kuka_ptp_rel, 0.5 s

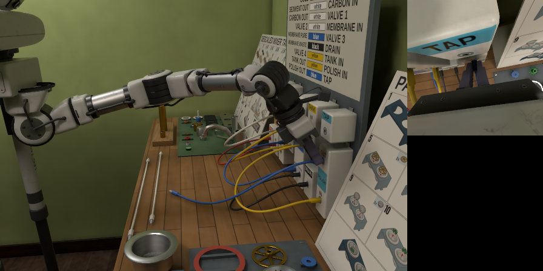R joints -12 102 89 62 -77 -77 -52, 961 -209 189, 51 0 -86, 1 -100 0, 11. Torso joints 637. Base. Camera 658 -950 505, 5 95 -31, 100 -6 -4

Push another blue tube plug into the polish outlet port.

PTP_REL {A1 -0.69, A2 0.26, A3 -0.28, A4 1.65, A5 0.06, A6 -0.29, A7 -0.91}
GRIP(25.8)
SET_base({forward -0.3, left 0.1, turn_left 0.00})
